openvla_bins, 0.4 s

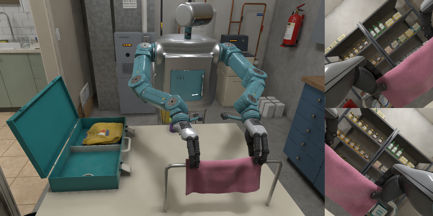R 100 173 686, 12 99 -10, 7 -11 -99, 15, tips 15 29 126, 21 59 127, 4 59 127. L 302 166 701, -5 99 -12, -7 11 99, 14, tips 15 -30 126, 21 -59 127, 3 -59 128. Base. Camera 1477, 1 -89 -45

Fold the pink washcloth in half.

128 125 128 128 128 128 1 128 129 128 128 128 128 128 128 128 128 125 128 128 128 128 1 128 128 128 128 128 128 128 128 128 128 128 128
